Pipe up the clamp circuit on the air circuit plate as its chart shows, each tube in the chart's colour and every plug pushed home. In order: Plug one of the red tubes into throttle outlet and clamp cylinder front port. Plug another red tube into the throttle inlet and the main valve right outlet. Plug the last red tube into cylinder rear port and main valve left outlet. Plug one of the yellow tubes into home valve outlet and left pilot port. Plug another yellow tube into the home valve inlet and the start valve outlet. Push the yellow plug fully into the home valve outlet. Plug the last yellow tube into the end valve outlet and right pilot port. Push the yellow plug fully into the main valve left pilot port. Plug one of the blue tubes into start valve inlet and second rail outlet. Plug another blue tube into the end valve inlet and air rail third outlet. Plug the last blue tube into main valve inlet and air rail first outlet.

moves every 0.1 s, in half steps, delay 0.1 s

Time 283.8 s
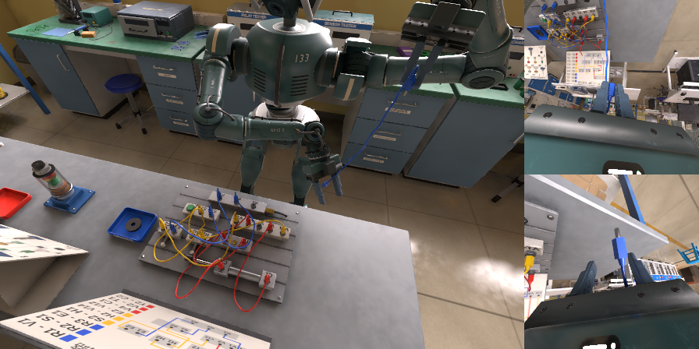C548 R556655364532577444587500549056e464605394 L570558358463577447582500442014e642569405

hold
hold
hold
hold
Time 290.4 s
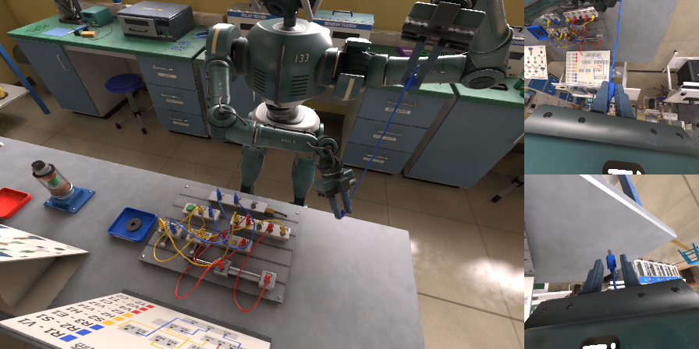C548 R564659351532578446587498549030e474607395 L570558358463577447582500442014e642569405

hold
hold
hold
hold
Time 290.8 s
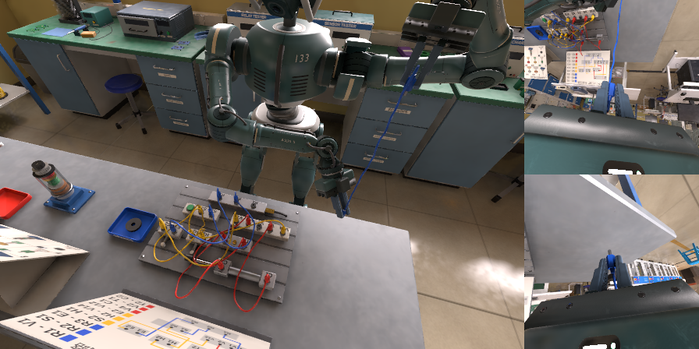C548 R564659351532578446587498549014e474607395 L570558358463577447582500442014e642569405

hold
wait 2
R489490505500502500500
R478478511500506500500e477484495 L499502498
R461460518500512500500e465476493 L490512500
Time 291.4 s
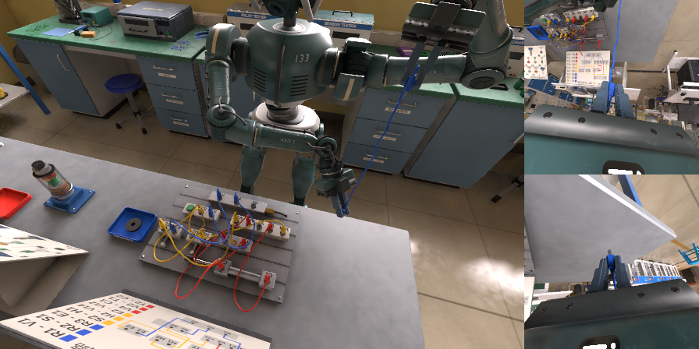C548 R563658352532578446587498549013e473606395 L570558358463577447582500442014e642569405

R447448525500516500500e458474493 L480526502500496500500
R438444529500518500500e452474495 L465544503498494501500
R430450530498520501500e449476497 L451562503498492501500
R421464527498520501500e444480500 L443572503501492502500
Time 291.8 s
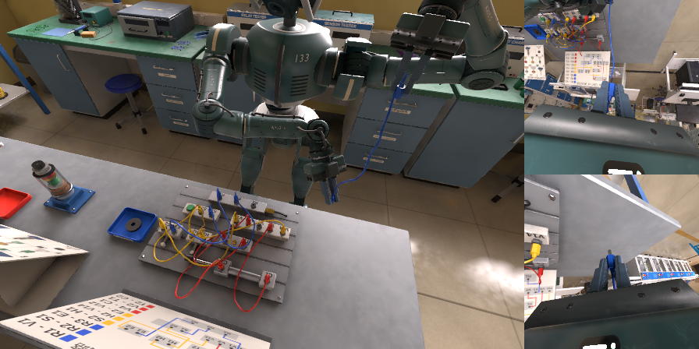C548 R552647357526577442592498539013e463601393 L566564358465576446583499445014e642569404

R413480519501520502500e437488505 L442572502501492502500
R407490517501520502500e434494510 L441574503500492500500
R405496518500520500500e430500515 L442574504500492500500
R405498518498520501500e429498518 L442574504504492499500
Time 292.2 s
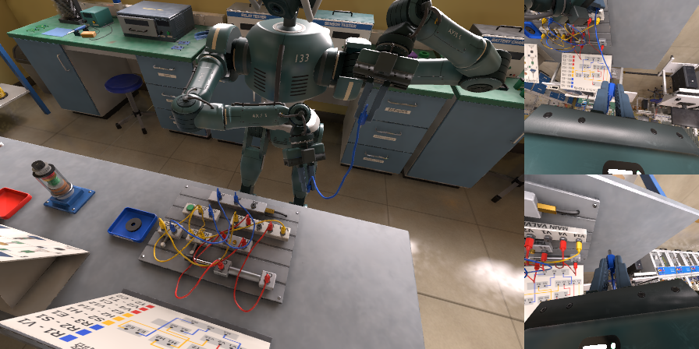C548 R534642362517577439597499525013e450598394 L553580359468576444587500450014e639569400

R405498518498520501500e435498522 L443574503509492499500
R404498516501520502500e435498526 L443572503510492498500
R404498516501520502500e431500531 L442574504510492498500
R405498518498520501500e429496535 L442574504508492497500
